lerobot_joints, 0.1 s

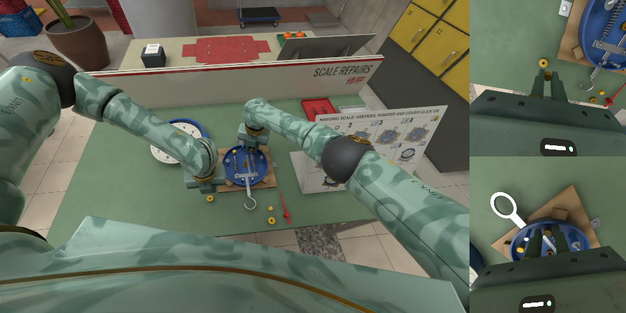R joints 65 -7 -84 39 90 -88 80, 518 8 45, 0 0 -100, -11 -99 0, 24. L joints 88 30 -125 122 83 -72 137, 304 126 90, 0 -1 -100, 27 -96 1, 14. Torso joints 410. Base. Head 9 58. Camera 111 11 633, 52 9 -85, 16 -99 0
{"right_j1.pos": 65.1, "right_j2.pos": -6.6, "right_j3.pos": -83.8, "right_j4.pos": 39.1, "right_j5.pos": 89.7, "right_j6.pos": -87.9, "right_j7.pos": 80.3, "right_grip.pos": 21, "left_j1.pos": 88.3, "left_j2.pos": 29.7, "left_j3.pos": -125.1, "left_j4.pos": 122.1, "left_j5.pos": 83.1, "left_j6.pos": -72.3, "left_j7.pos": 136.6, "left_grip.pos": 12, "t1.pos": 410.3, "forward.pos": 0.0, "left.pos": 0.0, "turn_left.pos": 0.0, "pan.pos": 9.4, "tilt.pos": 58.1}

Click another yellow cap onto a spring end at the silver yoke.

{"right_j1.pos": 65.1, "right_j2.pos": -6.6, "right_j3.pos": -83.9, "right_j4.pos": 39.2, "right_j5.pos": 89.7, "right_j6.pos": -88.0, "right_j7.pos": 80.4, "right_grip.pos": 26, "left_j1.pos": 88.3, "left_j2.pos": 29.7, "left_j3.pos": -125.1, "left_j4.pos": 122.1, "left_j5.pos": 83.1, "left_j6.pos": -72.3, "left_j7.pos": 136.6, "left_grip.pos": 0, "t1.pos": 410.3, "forward.pos": 0.1, "left.pos": 0.2, "turn_left.pos": 0.0, "pan.pos": 9.4, "tilt.pos": 58.0}
